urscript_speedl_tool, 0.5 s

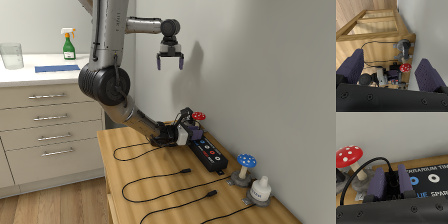R 156 474 765, 91 13 39, 39 0 -92, 24. L 32 284 1033, 7 100 -5, 99 -6 15, 94. Base. Camera 1375, 4 45 89, 100 -8 0

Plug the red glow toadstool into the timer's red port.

speedl(in_tool([0.027, -0.008, -0.096, 0.52, -0.03, -0.83]), a=5) # right
rq_move(191) # right
speedl(in_tool([0.000, 0.000, 0.000, 0.00, 0.00, 0.00]), a=5) # left
rq_move(0) # left
set_base([0.000, 0.000, 0.000])
